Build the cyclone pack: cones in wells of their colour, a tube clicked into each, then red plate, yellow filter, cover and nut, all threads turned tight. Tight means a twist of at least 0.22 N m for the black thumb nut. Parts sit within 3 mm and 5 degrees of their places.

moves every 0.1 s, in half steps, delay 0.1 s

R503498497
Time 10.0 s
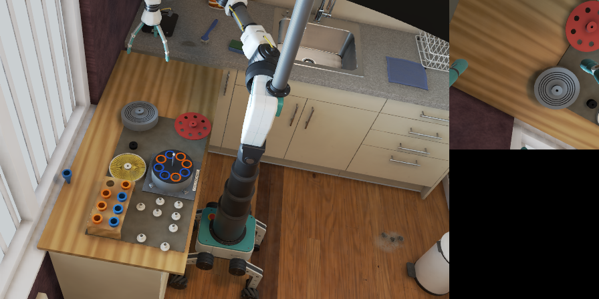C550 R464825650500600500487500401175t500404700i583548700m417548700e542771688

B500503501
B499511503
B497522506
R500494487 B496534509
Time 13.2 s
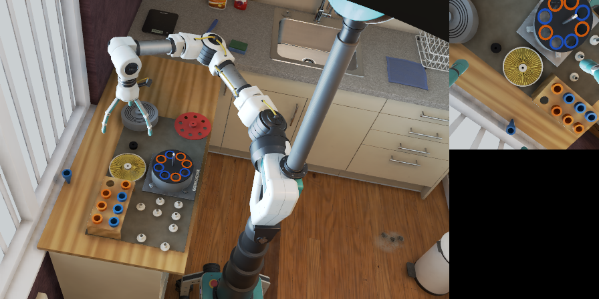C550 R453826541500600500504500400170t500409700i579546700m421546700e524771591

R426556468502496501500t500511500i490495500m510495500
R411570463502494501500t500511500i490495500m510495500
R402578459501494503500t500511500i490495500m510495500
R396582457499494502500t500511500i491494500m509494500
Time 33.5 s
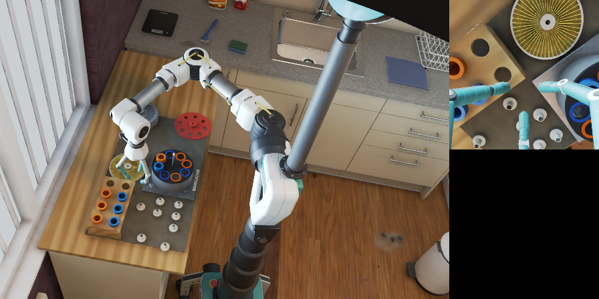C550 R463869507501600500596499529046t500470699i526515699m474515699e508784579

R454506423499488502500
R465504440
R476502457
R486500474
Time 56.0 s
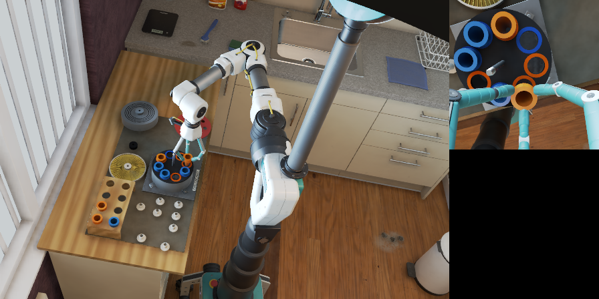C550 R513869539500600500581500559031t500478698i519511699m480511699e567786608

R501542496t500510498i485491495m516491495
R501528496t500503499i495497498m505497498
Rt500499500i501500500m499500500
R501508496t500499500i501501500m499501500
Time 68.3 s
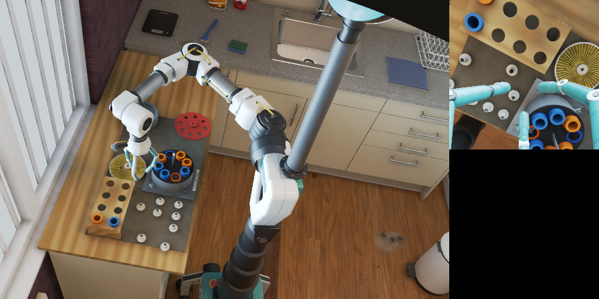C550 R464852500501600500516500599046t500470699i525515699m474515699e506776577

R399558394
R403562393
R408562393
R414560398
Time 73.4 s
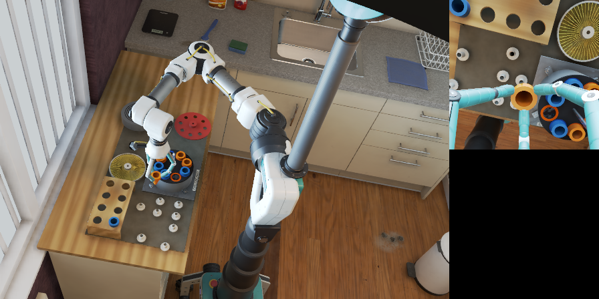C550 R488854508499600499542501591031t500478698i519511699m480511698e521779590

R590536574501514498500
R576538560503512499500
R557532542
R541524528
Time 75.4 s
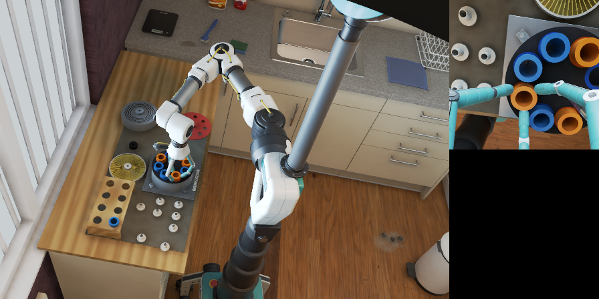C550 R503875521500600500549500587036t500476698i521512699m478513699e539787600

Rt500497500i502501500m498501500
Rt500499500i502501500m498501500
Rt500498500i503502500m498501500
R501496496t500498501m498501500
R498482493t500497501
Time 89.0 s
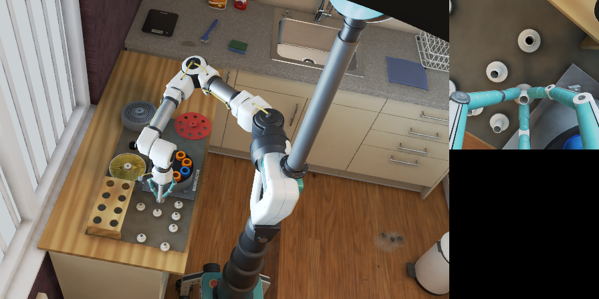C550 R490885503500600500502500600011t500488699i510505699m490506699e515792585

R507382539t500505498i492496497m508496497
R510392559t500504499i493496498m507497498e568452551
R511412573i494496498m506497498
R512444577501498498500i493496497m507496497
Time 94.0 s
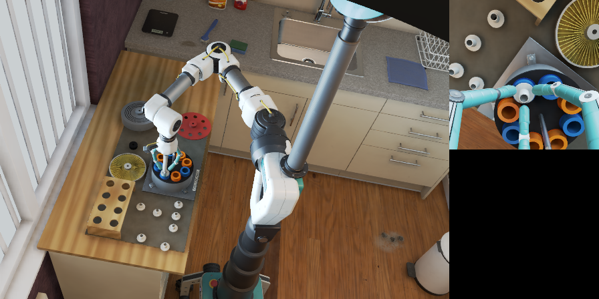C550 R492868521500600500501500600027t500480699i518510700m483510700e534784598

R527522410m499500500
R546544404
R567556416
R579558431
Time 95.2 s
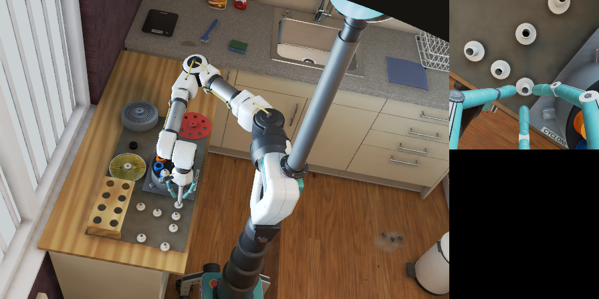C550 R509884499500600500501500600027t500480699i518510700m482510700e515793585

hold
R503514499
R502530501
R501542503
R500542500
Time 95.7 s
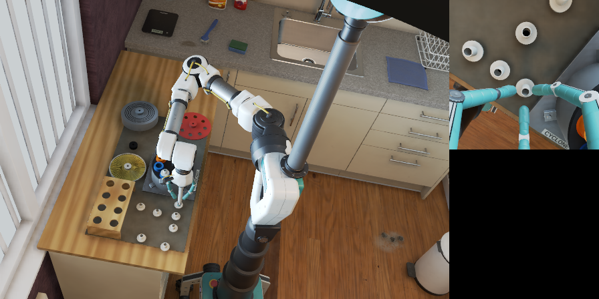C550 R509887500500600500501500600027t500480699i518510700m482510700e515794585

R502536501
R503526499
R501516498
hold
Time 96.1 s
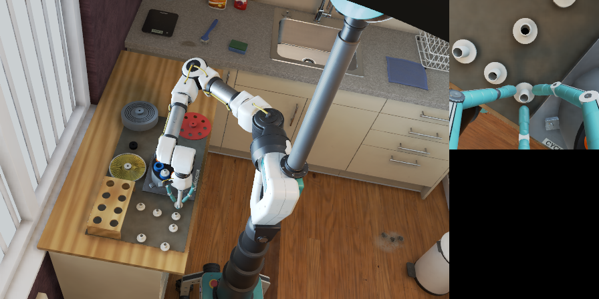C550 R508892500500600500501500600027t500480699i518510700m482510700e515797585

hold
Rt500502500i497499500m503499500
Rt500504500i495498500m505498500
Rt500504500i495497500m504498500
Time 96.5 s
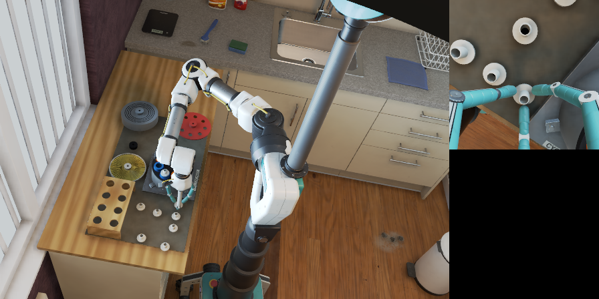C550 R508893500500600500501500600022t500482699i515509700m485509700e515797585

Rt500504500i496498500m504497500
Rt500504499i495497498m505497498
Rt500501500i499499500m502499500
R503496497t500503499i495497498m504498498
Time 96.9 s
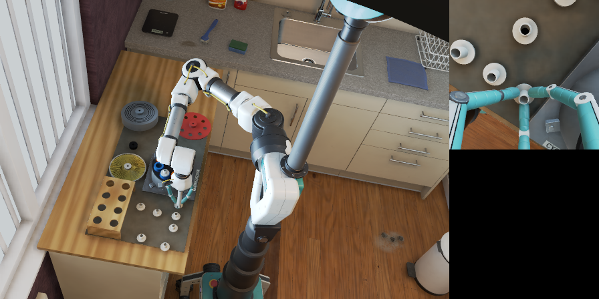C550 R508893500500600500501500600013t500486699i511506699m489507699e515797585

R503480499t500508497i489494496m510494496
R503460499t500514495i482490492m518490492
R500432504i482490492m518490493
R500408511t500513495i482489492m519489492
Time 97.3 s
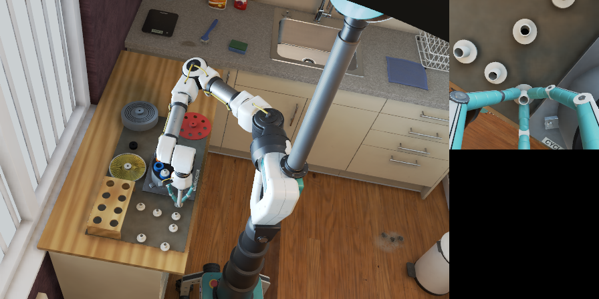C550 R508889500500600500501500600010t500488698i509506699m490506698e515795585

R495388526500502500500t500513495
R491382541e562442551
R488394562i481489492e584448561
R485416575e598456564
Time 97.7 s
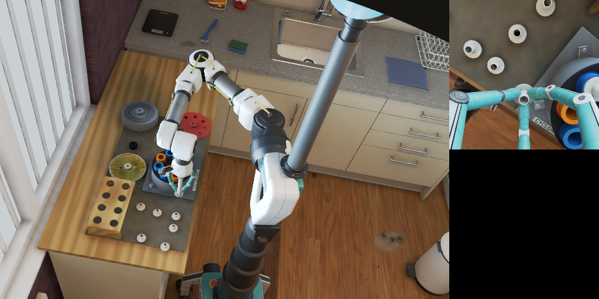C550 R507872505500600500502500600010t500488698i509506699m490506698e522787591

R483446579
R485470575
R488490562
R490498543
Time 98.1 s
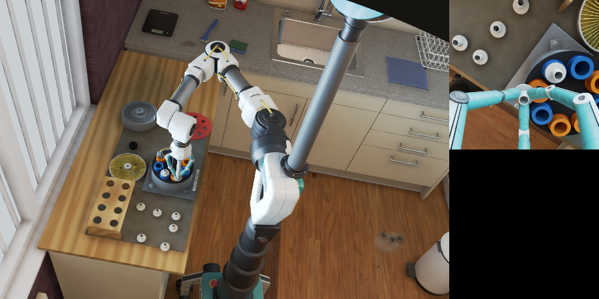C550 R504866517500600500502500600010t500488698i509506699m490506698e536784599

R495502526
hold
hold
hold
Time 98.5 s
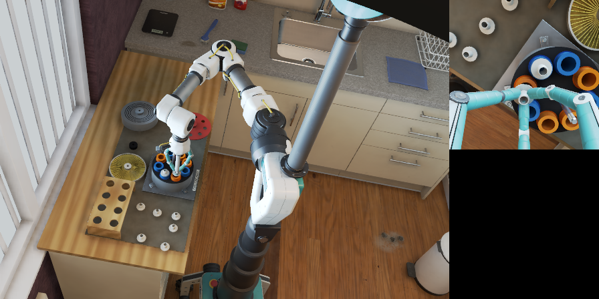C550 R503866521500600500502500600010t500488698i509506699m490506698e539784601

hold
R501508498
R498518499
R498524499
R498526499
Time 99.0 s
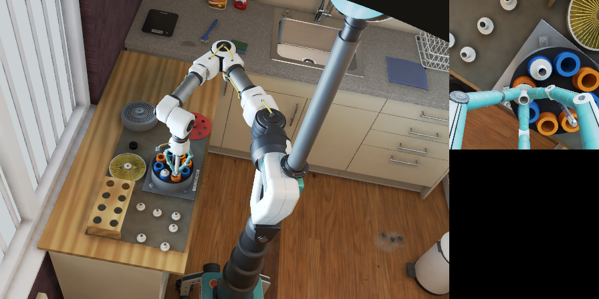C550 R503868521500600500502500600010t500488698i509506699m490506698e539785601

R501528498
R503532497
R503532497
R503532497
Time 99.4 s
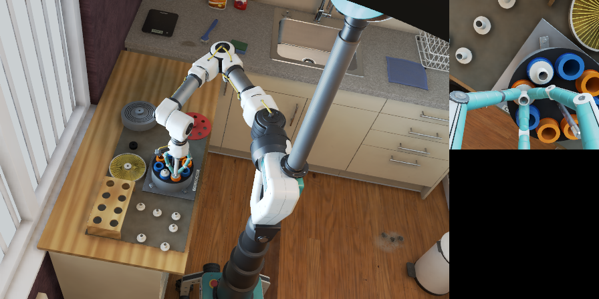C550 R503872521500600500502500600010t500489697i509506698m490506698e538786600

hold
R503524499
R503502499
R503480499
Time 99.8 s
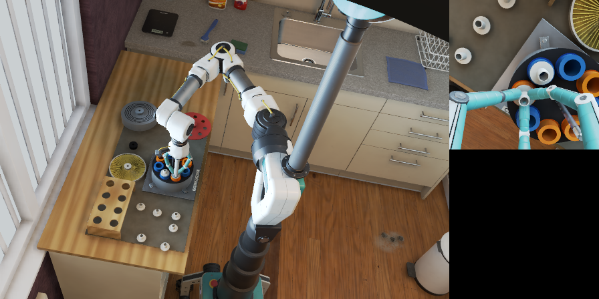C550 R503872521500600500502500600010t500489697i509506697m490506697e538786600

R503476499
hold
hold
hold
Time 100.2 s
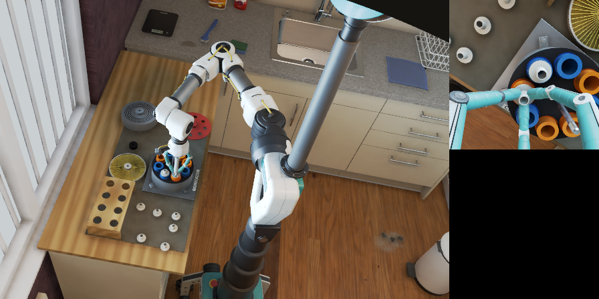C550 R503870521500600500502500600010t500488697i509506698m490506698e539785601

hold
hold
R501504496
R503512497t500510497i486491494m515492494
Rt500503499i495497498m505497498
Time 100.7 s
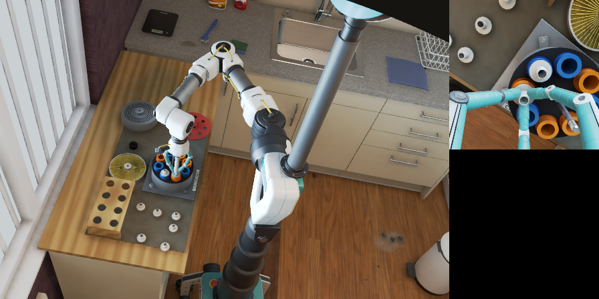C550 R503870521500600500502500600010t500488697i509506698m490506698e539785600

Rt500499500i501500500m499500500
Rt500499500i501501500m499501500
Rt500499500i501501500m499501500
Rt500498500i502501500m498501500
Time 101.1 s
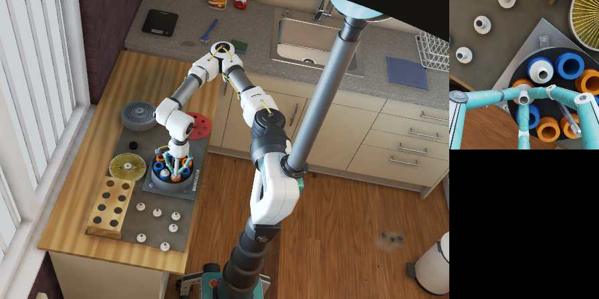C550 R503871521500600500502500600014t500486698i511507699m488507699e539786600

Rt500497500i503501500m497502500
R501498498m498501500
Rt500498500i504502500m497502500
Rt500497501i504502500
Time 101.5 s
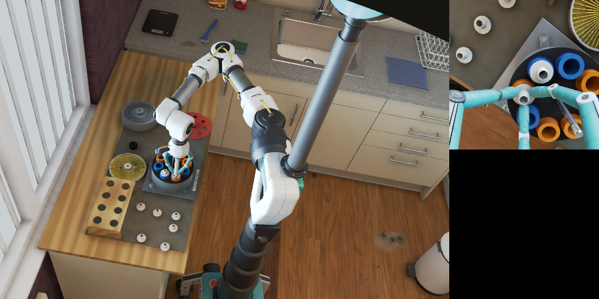C550 R503871521500600500502500600020t500483698i514508699m485508699e539786600

R501496496
R502480494t500498501m499501501
R504468484
R504478455i500500501
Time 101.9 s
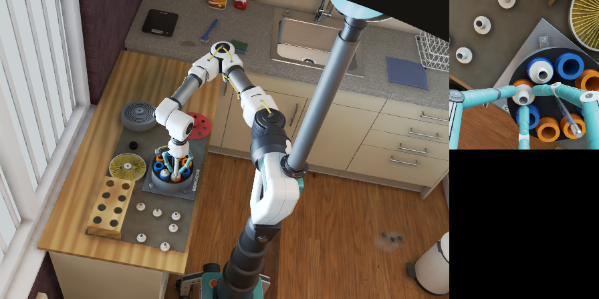C550 R503870521500600500502500600026t500481699i517510699m483510699e538785600

R504504420e421498460
R490534394
R471554383
R451562386
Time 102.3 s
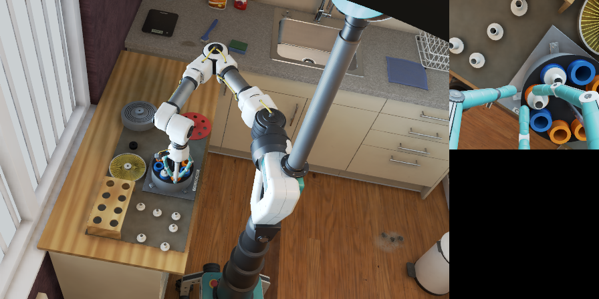C550 R502871510500600500502500600027t500481699i517510700m483510700e523786592

R436562397
R437554412
R444544426
R460532440
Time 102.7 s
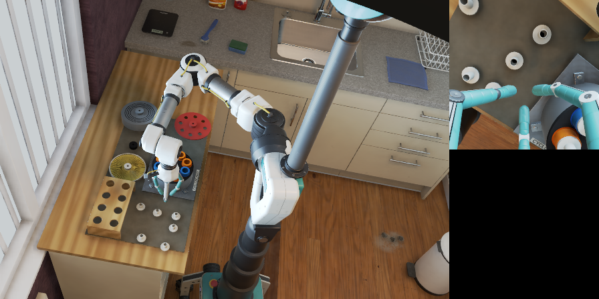C550 R493880495501600500502500600027t500481699i517510700m483510700e508791579

R476522455
R487512472
R496504483499500502500
hold
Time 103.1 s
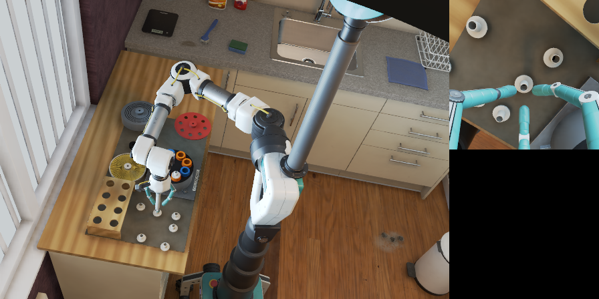C550 R489884489501600500502500600027t500481699i517510700m483510700e503793574

hold
hold
R503514499
R502530501
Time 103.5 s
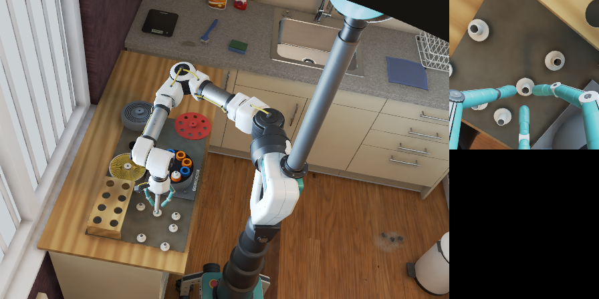C550 R488884488500600500502500600027t500481699i517510700m483510700e503793573

R501542503
R500542500e503514503
R500536500
R501528498
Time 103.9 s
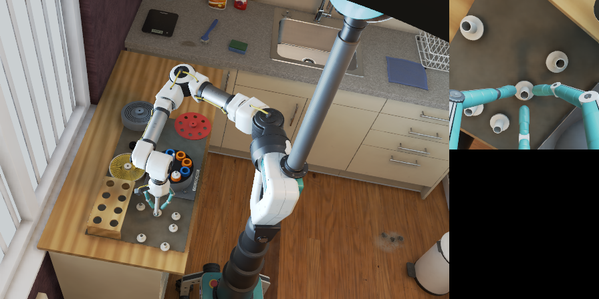C550 R488891489500600500502500600027t500481699i517510700m483510700e503796573

hold
hold
hold
Rt500502501i497498500m503498500
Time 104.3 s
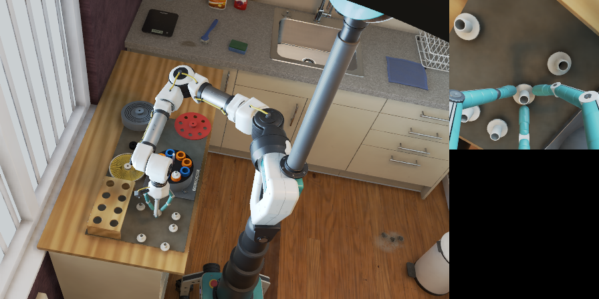C550 R488893489500600500502500600027t500481699i517510700m483510700e503797573

Rt500504501i495497500m504497500
Rt500505500i495497500m505497500
Rt500503499i497498499m503498499
Rt500509497i490494496m510495496
Rt500503499i496498499m503498499
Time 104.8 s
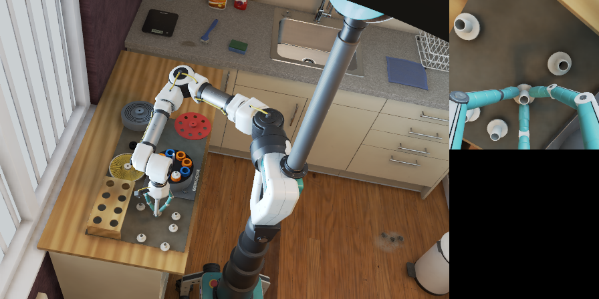C550 R488893489500600500502500600015t500486699i512507699m488507699e503797573

R503496499t500508498i490494497m509495497
R503478499t500513496i483490493m517491494
R501456503t500514495i481488492m519489492
R494426515500498500500t500511496i484490493m516491494
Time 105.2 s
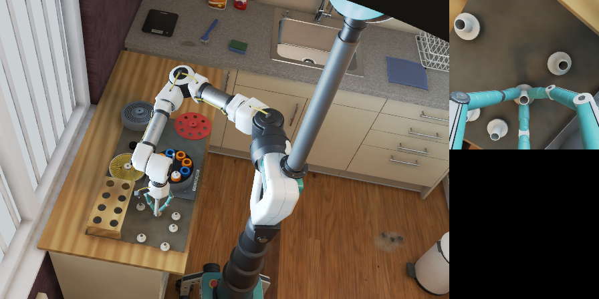C550 R488892489500600500502500600010t500488699i510506699m490506699e503796573

R487408536500496500500t500509497i488492495m512493495
R474404565t500507498i490493496m510495497
R465412594500494500500t500506498i492494496m509496497
R467426618500494500500t500505498i492495497m508496497
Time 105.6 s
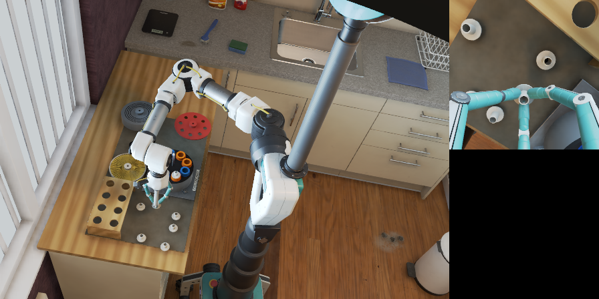C550 R485879495500600500501500600011t500488699i510506699m489506699e509789581

R475434629500494500500t500504499i494496498m507497498e603464585
R495444633500494500500
R511448626502494501500t500505499i492495497m508496497
R522460613i492495497
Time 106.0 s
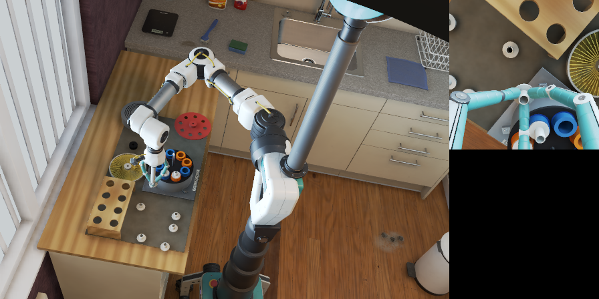C550 R482870514500600499498501600012t500487699i510506699m489506699e525785593

R525470595502496501500t500504499i494496498m506497498
R522486568t500503499i495497498m505498498
R515498546t500502499i496497498m504498499
Ri497498498m503499499
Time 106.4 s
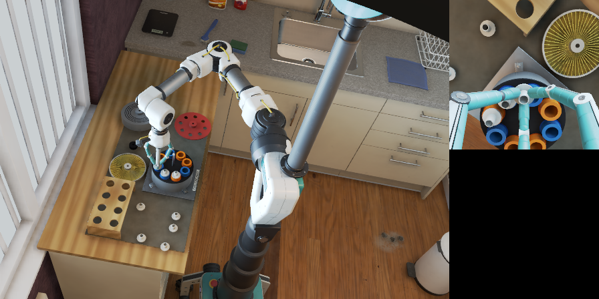C550 R485866529499600499496501600012t500487699i510506699m489506699e538784600

R505502510
Rt500505498i493496497m507496497
Rt500509497i488493495m512494495
Rt500511496i485491494m514492494
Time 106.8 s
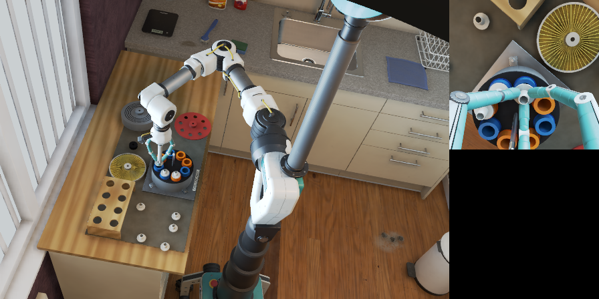C550 R485866531500600500495500600012t500488699i510506699m489506699e539784601

Rt500512496i483490493m517491493
R503500499t500513496i482490493m517490493
R503510499
R502518501t500512496i483490493
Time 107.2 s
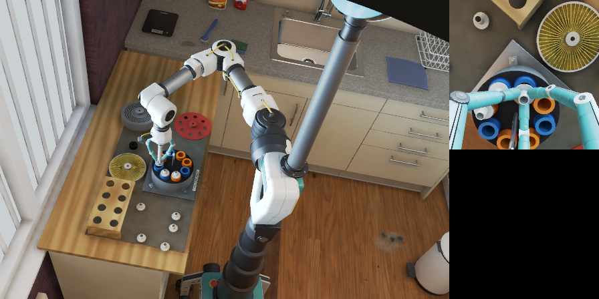C550 R486866531500600500495500600010t500488698i510506698m490506698e539784601

R500524500t500511496i484491493m516491493
R501526498t500510496i486491494m514492494
R501528498t500509497i487492495m513493495
R503532497
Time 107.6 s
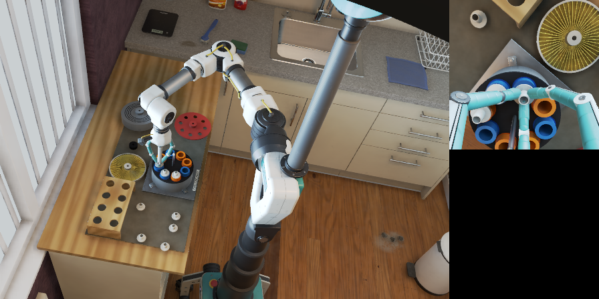C550 R485870531500600500495500600010t500488698i510506699m490506698e539785601

R503532497t500510497i485491494m515492494
R503532499
R503532499t500512496i483490493m517490494
R503526499t500513496i482489493m518489493
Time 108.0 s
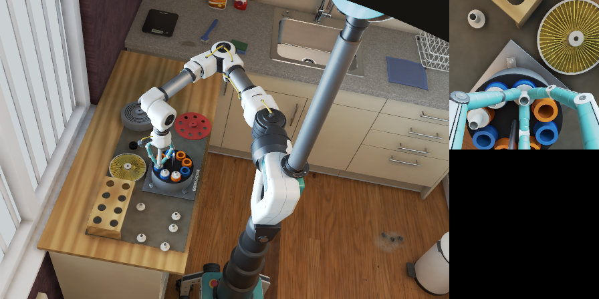C550 R485872531499600500495500600010t500489698i510506698m490506698e539786600

R503504499t500513496i481488493
R503482499
R503476499
Rt500514495
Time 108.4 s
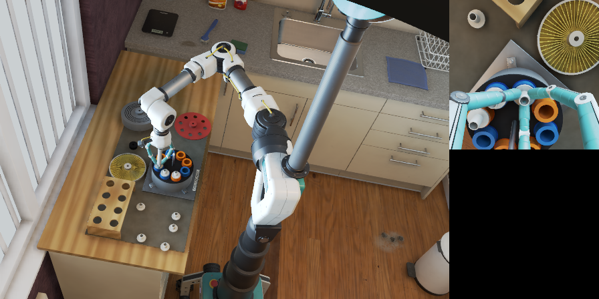C550 R485872531499600500495500600010t500489698i509506698m490506698e539786600

R505482498
Rt500513496i483490493m518491493
Rt500512496i484490493m517491493
Rt500511496i485490493m516492493
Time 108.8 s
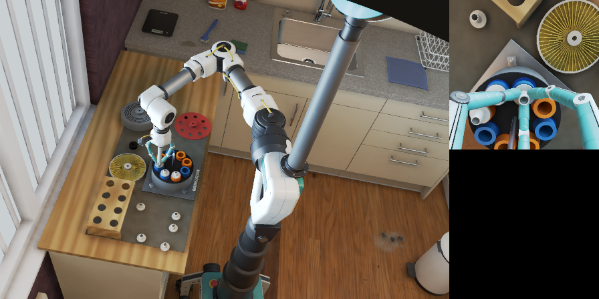C550 R485869531500600500495500600010t500489698i509506699m490506698e539785601

Rt500510497i486491494m515492495
R503506497m514492495
R501512498t500508498i490494496m511494496
R503514499t500503499i496498499m504498499
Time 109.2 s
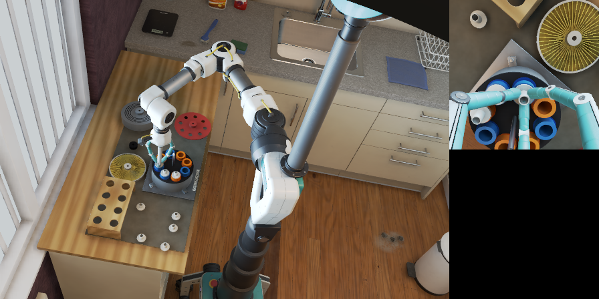C550 R485870531500600500495500600010t500488698i510506699m490506699e539785601

R501508498t500500499i501500500m500501500
Rt500499500i501501500m499501500
Rt500498500i501501500m499501500
Rt500498500i502501500m498501499
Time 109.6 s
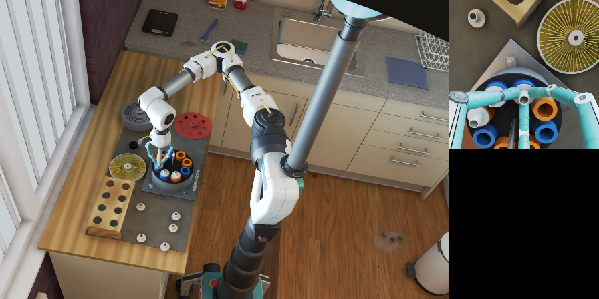C550 R485871531500600500495500600014t500487698i511507699m488507699e539786601

Rt500495500i505503500m496502500
Rm496502500
Rt500496501i504502500m496502501
hold
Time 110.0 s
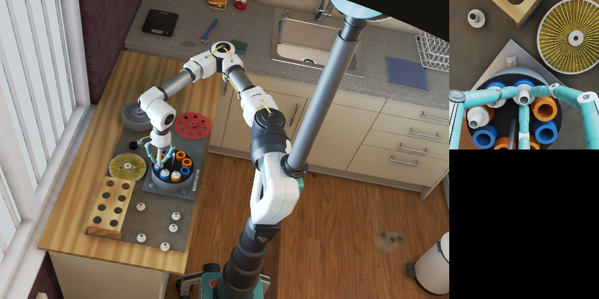C550 R485871531500600500495500600024t500482699i516510699m484509699e539786600

R503494497
R503480497t500499500i501500500
R503462493
R505450470e485480494
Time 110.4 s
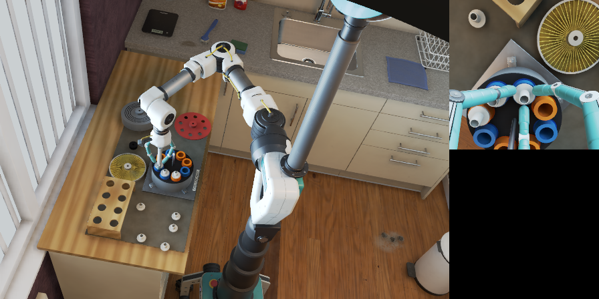C550 R485870531500600500495500600027t500480699i517510699m483510699e539785601

R508448439
R514472405
R521498382t500501500
R537522373
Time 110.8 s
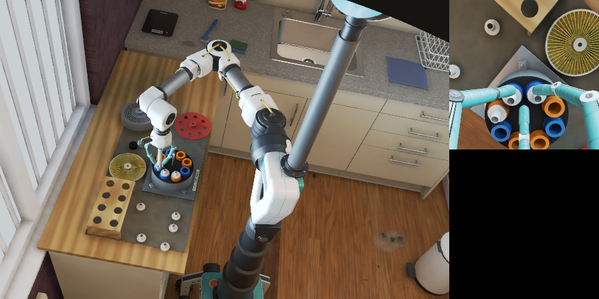C550 R487864520499600500495500600027t500480699i518510699m483510699e530783596

R554534373
R572540382
R584546390e426526440
R582554400e431530440
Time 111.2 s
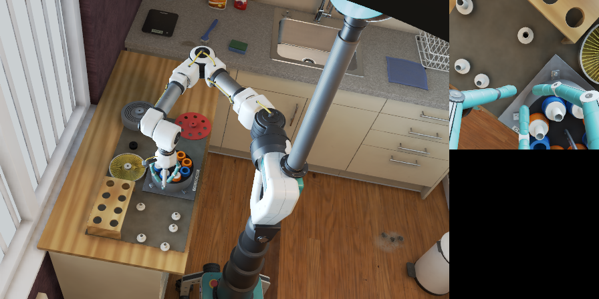C550 R495870502499600500495499600027t500480699i518510699m483510699e516786587

R574560410e435532439
R558560424
R545556438
R531546452
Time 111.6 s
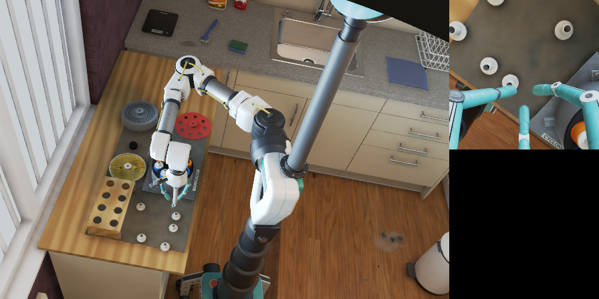C550 R505879490500600500495500600027t500481699i518510699m483510699e505791576

R521534465
R512520479
hold
hold
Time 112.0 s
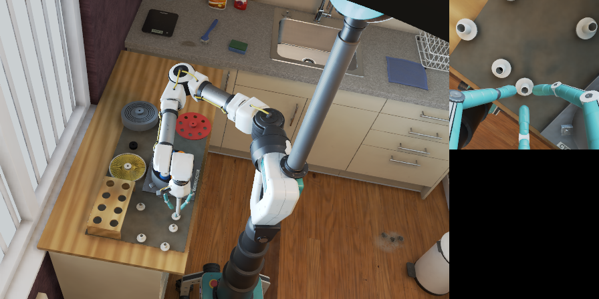C550 R507884486500600500495500600027t500481699i518510699m483510699e502794572

hold
hold
R502514501
R501530503
R500542504
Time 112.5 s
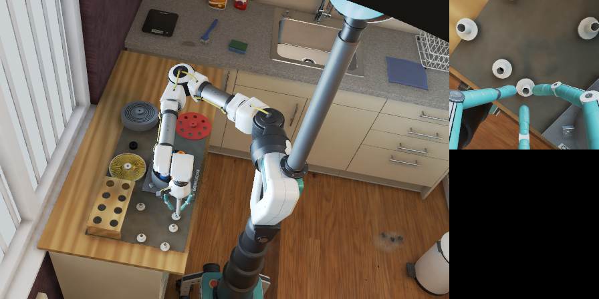C550 R507886486500600500495500600027t500481699i518510699m483510699e503795572

R499542502
R500536500
R503528499
hold
